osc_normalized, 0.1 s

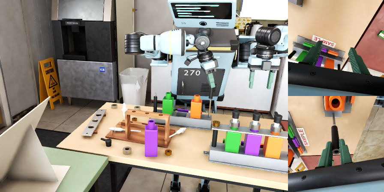R 406 17 223, -3 30 -95, -100 -9 0, 16. L 499 200 251, 0 0 -100, 2 100 0, 62. Base. Camera 1571 -187 576, -94 -9 -34, -10 99 0

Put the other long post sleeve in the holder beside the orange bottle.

[-0.004, 0.001, -0.032, 0.000, 0.000, 0.000, 1.00, 0.000, 0.000, 0.000, 0.000, 0.000, 0.000, -0.12, 0.000, 0.000, 0.000]
